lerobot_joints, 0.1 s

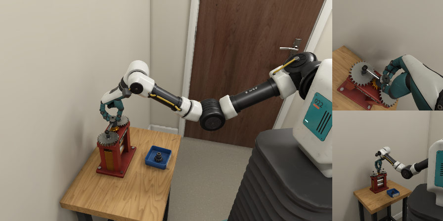R joints 50 10 74 1 -86 10, 653 -329 245, 0 1 -100, 97 -25 -1, 19, tips 14 29 124, 24 65 125, 6 62 124, -10 40 59, -21 40 53. Torso joints 344. Base. Camera 580 413 789, -15 -81 -57, -99 16 4
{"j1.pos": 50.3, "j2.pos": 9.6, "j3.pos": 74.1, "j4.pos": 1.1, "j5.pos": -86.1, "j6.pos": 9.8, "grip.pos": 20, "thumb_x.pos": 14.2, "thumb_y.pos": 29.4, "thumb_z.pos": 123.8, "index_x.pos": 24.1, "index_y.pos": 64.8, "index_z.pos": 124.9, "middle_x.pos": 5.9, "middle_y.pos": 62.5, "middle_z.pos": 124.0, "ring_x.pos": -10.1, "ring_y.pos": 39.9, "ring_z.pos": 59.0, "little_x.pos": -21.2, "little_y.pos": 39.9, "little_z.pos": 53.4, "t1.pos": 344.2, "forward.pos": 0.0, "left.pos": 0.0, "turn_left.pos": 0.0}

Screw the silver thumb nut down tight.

{"j1.pos": 53.2, "j2.pos": 3.4, "j3.pos": 65.8, "j4.pos": -21.1, "j5.pos": -87.8, "j6.pos": 36.1, "grip.pos": 5, "thumb_x.pos": 18.2, "thumb_y.pos": 46.0, "thumb_z.pos": 118.8, "index_x.pos": 22.1, "index_y.pos": 57.3, "index_z.pos": 122.5, "middle_x.pos": 5.8, "middle_y.pos": 58.0, "middle_z.pos": 122.5, "ring_x.pos": -10.2, "ring_y.pos": 40.6, "ring_z.pos": 57.9, "little_x.pos": -21.0, "little_y.pos": 40.3, "little_z.pos": 52.1, "t1.pos": 344.3, "forward.pos": 0.0, "left.pos": -0.1, "turn_left.pos": 0.0}
